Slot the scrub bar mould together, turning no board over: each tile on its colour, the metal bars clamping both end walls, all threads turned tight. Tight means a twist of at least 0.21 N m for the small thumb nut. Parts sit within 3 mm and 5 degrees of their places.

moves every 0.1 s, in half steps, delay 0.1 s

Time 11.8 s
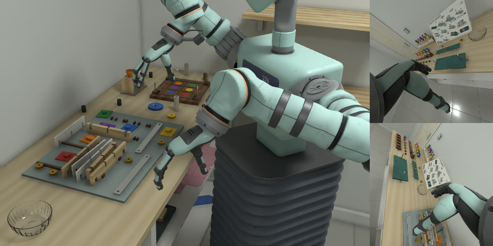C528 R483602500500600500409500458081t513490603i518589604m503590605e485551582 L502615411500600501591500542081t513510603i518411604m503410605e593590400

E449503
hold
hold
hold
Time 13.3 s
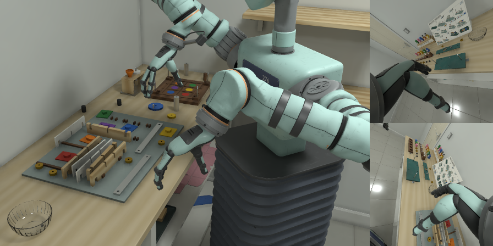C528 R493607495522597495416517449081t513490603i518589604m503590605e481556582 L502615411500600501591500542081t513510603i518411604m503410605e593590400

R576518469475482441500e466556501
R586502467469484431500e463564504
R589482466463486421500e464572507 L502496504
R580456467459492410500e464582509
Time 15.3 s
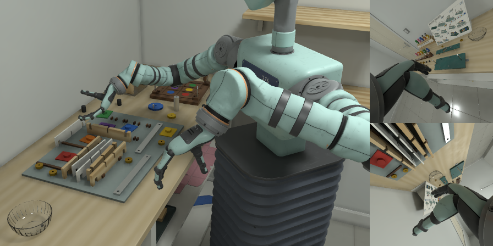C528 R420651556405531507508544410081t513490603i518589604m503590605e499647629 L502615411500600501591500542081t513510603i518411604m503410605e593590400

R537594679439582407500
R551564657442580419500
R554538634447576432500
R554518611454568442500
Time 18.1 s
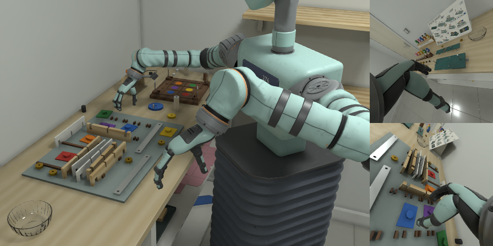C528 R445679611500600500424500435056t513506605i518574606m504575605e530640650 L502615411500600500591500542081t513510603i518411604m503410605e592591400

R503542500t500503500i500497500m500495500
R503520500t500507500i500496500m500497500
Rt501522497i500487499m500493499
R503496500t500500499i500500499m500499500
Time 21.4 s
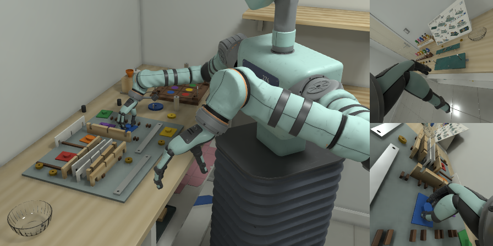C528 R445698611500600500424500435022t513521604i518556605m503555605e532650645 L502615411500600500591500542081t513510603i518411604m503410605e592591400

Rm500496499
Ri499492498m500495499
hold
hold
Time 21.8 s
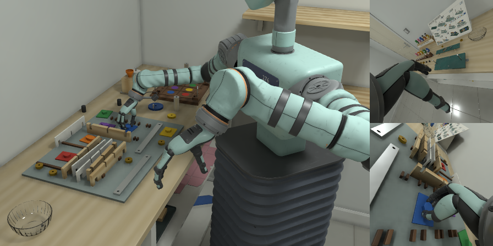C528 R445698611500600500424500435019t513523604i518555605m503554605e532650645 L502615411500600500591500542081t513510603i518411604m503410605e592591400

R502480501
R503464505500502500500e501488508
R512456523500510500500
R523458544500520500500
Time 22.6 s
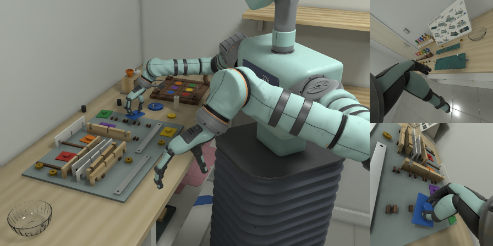C528 R454688629500600500409500458019t513523604i517555605m503554605e546643651 L502615411500600500591500542081t513510603i518411604m503410605e592590400

R538496580500536500500e554500500
R537498579500536500500
R537498579501536498500
R538498580501536498500
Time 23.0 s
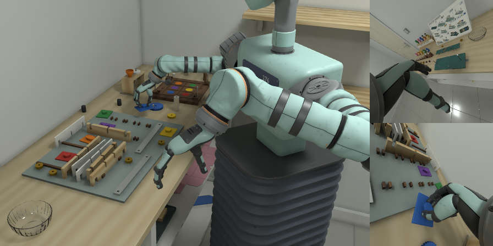C528 R461688647500600499401500485019t513523604i517555605m503554605e557642651 L502615411500600500591500542081t513510603i518411604m503410605e592591400

R538498580502534501500
R537496579502536501500
R538496577501536498500
R538498580501536498500e522500495
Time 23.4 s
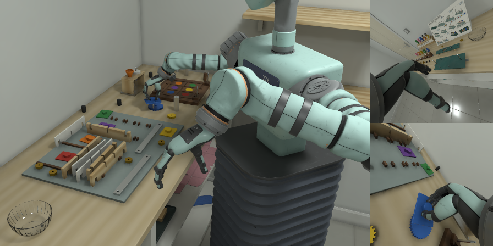C528 R470688665500600499401500512019t513523604i517555605m503554605e565641651 L502615411500600500591500542081t513510603i518411604m503410605e592591400

R537498579500536500500e519504492
R537498579502534501500
R537498579503534500500
R537496579501536498500
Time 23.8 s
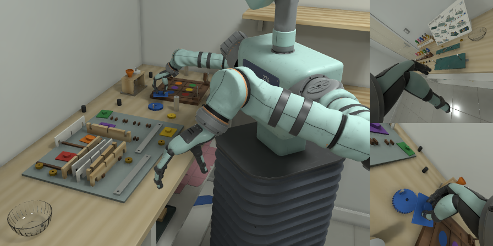C528 R477689680500600499406500535019t513523604i517555605m503554605e568641650 L502615411500600500591500542081t513510603i518411604m503410605e592590400

R537496579500536500500
R535498575500534500500
R531504566503532500500
R526510554503526500500
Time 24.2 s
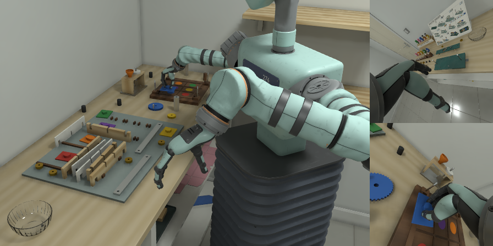C528 R485689699500600499421500561019t513523604i517555605m503554605e568640650 L502615411500600500591500542081t513510603i518411604m503410605e592591400

R515516533501514498500
R504518511
R500512500
hold
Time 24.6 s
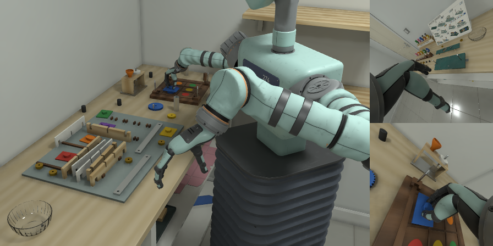C528 R487693703500600499425501566019t513523604i517555605m503554605e567642650 L502615411500600500591500542081t513510603i518411604m503410605e592591400

hold
hold
R501496498
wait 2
R500500503499498504500
R501506506498496506500
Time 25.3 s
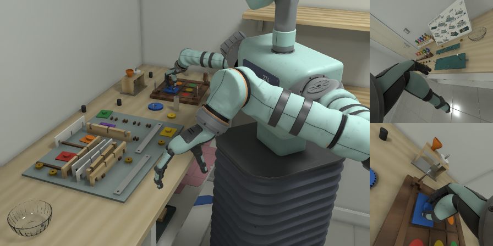C528 R487693703500600499425500566019t513523604i517555605m503554605e567642650 L502615411500600500591500542081t513510603i518411604m503410605e592591400

R500510503
R501512498
R501506498
hold
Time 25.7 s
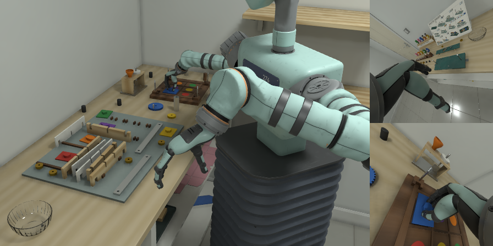C528 R487696704498600499424499565019t513523604i517555605m503554605e566643649 L502615411500600500591500542081t513510603i518411604m503410605e592590400

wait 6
R501498498
hold
hold
R501500498
hold
hold
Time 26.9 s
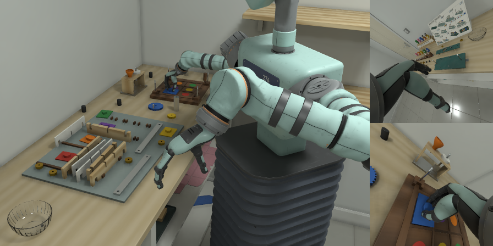C528 R487696704498600499424499565019t513523604i517555605m503554605e566643649 L502615411500600500591500542081t513510603i518411604m503410605e592591400

R502502501
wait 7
R503494500
R503486500
R500488500
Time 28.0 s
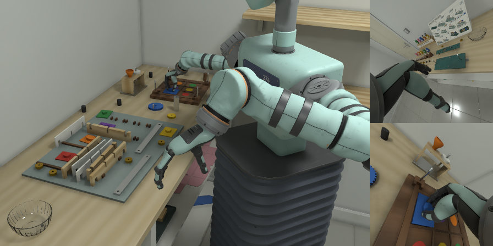C528 R487695704498600499424499565019t513523604i517555605m503554605e567643649 L502615411500600500591500542081t513510603i518411604m503410605e592591400

hold
hold
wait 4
R501502498
R503508500
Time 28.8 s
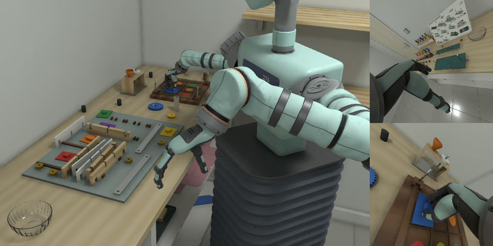C528 R487695704498600499424499565019t513523604i517555605m503554605e566643649 L502615411500600500591500542081t513510603i518411604m503410605e592590400

R503506500
hold
hold
hold
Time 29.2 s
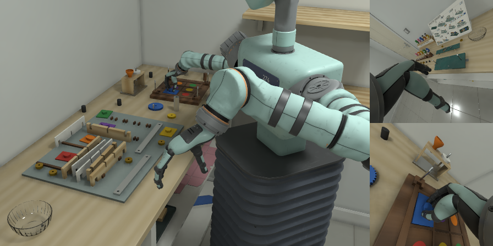C528 R487696704498600499424499565020t513522605i517555605m503554605e566643649 L502615411500600500591500542081t513510603i518411604m503410605e592591400

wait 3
Rt500506499i500496499m500498499
Rt499500500i500499500m500499500
Rt500499500i500501500m500501500
Rt500498500i500502500m500502500
Rt500498500i500502500m500503500
Rt500497500i500503500m500503500
Rt500496500i500505500m500506500
hold
hold
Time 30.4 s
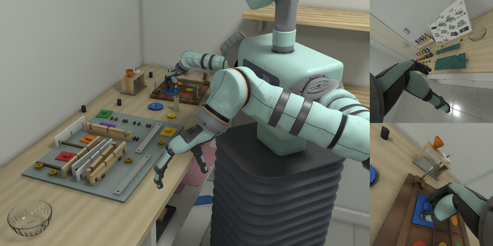C528 R487696704498600499424499565029t513518605i517560605m503560605e566643649 L502615411500600500591500542081t513510603i518411604m503410605e592591400

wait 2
Rm501500500
R500494500
hold
R501494498
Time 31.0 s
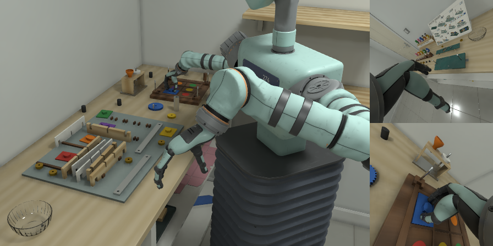C528 R487696704498600499424499565033t513516605i517562605m504562605e566643649 L502615411500600500591500542081t513510603i518411604m503410605e592591400

hold
hold
hold
R500484500t500497500i500504500m500504500
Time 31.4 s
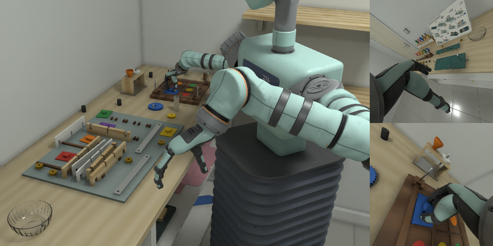C528 R487695704498600499424499565033t513516605i517562605m504562605e566643649 L502615411500600500591500542081t513510603i518411604m503410605e592591400

R498468496500498500500
R486454476500496500500t500497500
R474450453500494500500e506490505
R462462433500492500500e499500502
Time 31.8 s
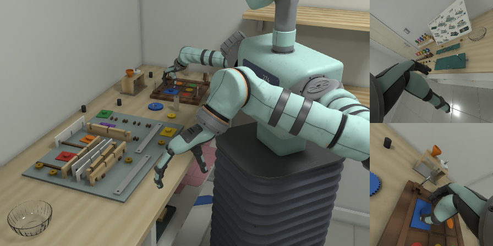C528 R484687698498600499422499562040t512514605i518566605m504566605e568640650 L502615411500600500591500542081t513510603i518411604m503410605e592591400

R450478419500490500500
R445488412500488500500
R445496409498488499500
R446498410498488499500
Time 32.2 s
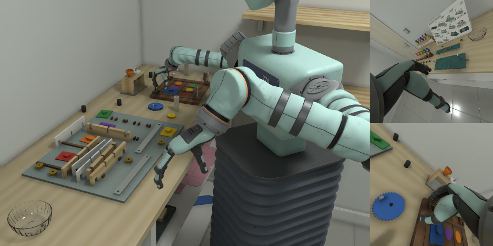C528 R472685679499600499417500556040t512513605i518566605m504566605e564642650 L502615411500600500591500542081t513510603i518411604m503410605e592591400

R445496412499488502500
R446496410499488502500
R448498412500488500500
R447498413500488500500e448520491
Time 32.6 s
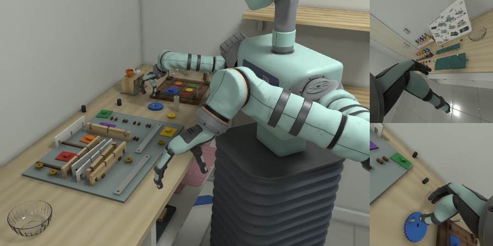C528 R460685660499600499412499548040t512513605i518566605m504566605e555645650 L502615411500600500591500542081t513510603i518411604m503410605e592591400

R445496412500488500500e445522489
R448496412500488500500
R448496412499488502500
R448496412497488500500
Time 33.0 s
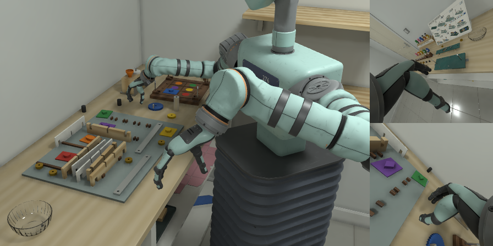C528 R447685640499600500408499540040t512513605i518566605m504566605e542649647 L502615411500600500591500542081t513510603i518411604m503410605e592591400

R448496412498488499500
R448496412500488500500
R447496413499488502500
R448496412499488502500
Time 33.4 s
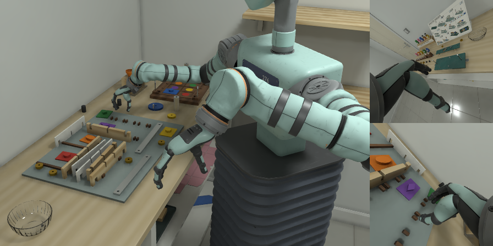C528 R435685620499600499405500532040t512513605i518566605m504566605e526652641 L502615411500600500591500542081t513510603i518411604m503410605e592591400

R448496412500488500500
R448496412500488500500
R448496412499488502500
R448496412499488502500
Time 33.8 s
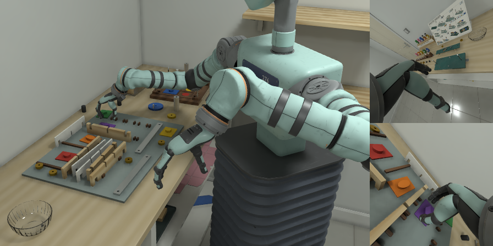C528 R423685600500600500403500523040t512513605i518566605m504566605e510655631 L502615411500600500591500542081t513510603i518411604m503410605e592591400

R447496413500488500500
R446496410500488500500
R448496412499488502500
R448496412499488502500
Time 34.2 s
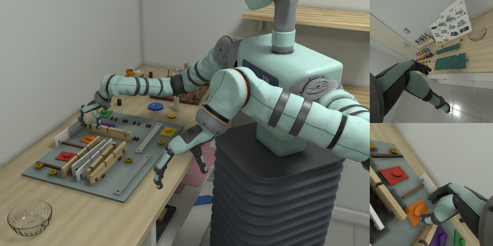C528 R412685583500600500401500515040t512513605i518566605m504566605e499655620 L502615411500600500591500542081t513510603i518411604m503410605e592591400

R448496414499488502500
R450496416499488502500
R453498421499488502500
R465500441500492500500
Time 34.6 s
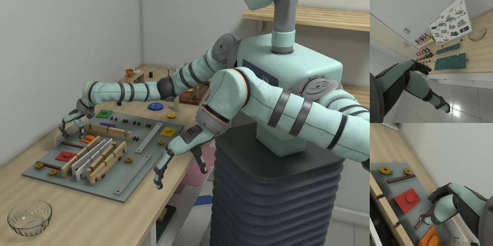C528 R399685561500600500400500505040t512513605i518566605m504566605e485651600 L502615411500600500591500542081t513510603i518411604m503410605e593590400

R477500461500494500500
R491500482
R500498497
hold
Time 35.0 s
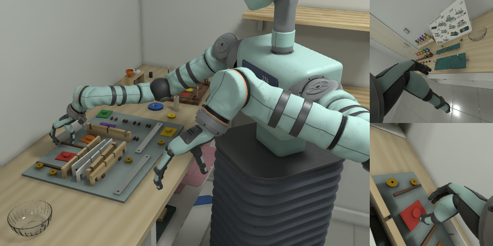C528 R396685556501600500400501502040t512513605i518566605m504566605e482649594 L502615411500600500591500542081t513510603i518411604m503410605e593590400

hold
hold
hold
hold
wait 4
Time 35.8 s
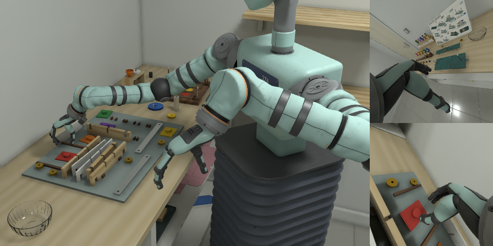C528 R396685556500600500400500502040t512513605i518566605m504566605e482649594 L502615411500600500591500542081t513510603i518411604m503410605e593590400

R500496503
hold
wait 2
R503516503
R503534503
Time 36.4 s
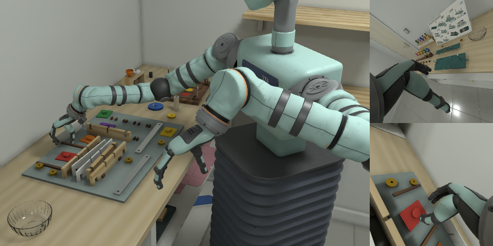C528 R395686556500600500400500502040t512513605i518566605m504566605e483649594 L502615411500600500591500542081t513510603i518411604m503410605e593590400

R503542503
R503544503500500503500
R503534503
R503520503
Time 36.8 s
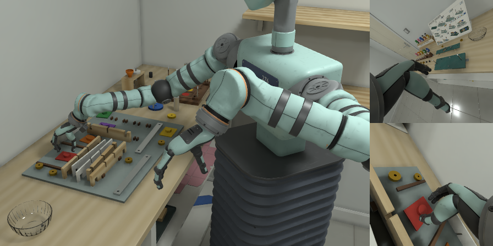C528 R396694557500600500400500502040t512513605i518566605m504566605e484651594 L502615411500600500591500542081t513510603i518411604m503410605e593590400

R502508501
R503500500
hold
hold
